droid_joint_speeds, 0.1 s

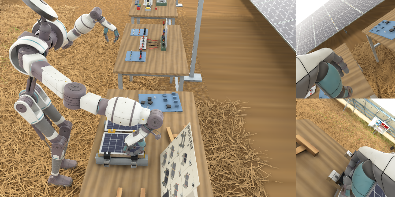R joints 102 46 -92 40 83 -116 163, 724 -651 114, 1 0 -100, -99 -16 -1, 0, tips 22 43 133, 27 71 135, 9 56 78. L joints 4 56 49 133 69 -97 14, 444 524 291, 0 1 -100, -100 0 0, 40, tips 21 -28 153, 33 -89 155, 9 -88 155. Torso joints 503. Base. Camera 807 -1739 1232, -1 83 -56, 100 3 2

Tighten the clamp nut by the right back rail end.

[0.03, 0.09, -0.03, 0.23, -0.09, 0.03, -0.14, 1.00, -0.029, -0.050, 0.020, -0.010, 0.050, 0.020, 0.000, 0.000, 0.000, 0.00, 0.00, 0.01, 0.01, 0.00, 0.00, 0.00, 0.67, 0.000, 0.000, 0.000, 0.000, 0.000, 0.000, 0.000, 0.000, 0.000, 0.000, 0.000, 0.000, 0.00]
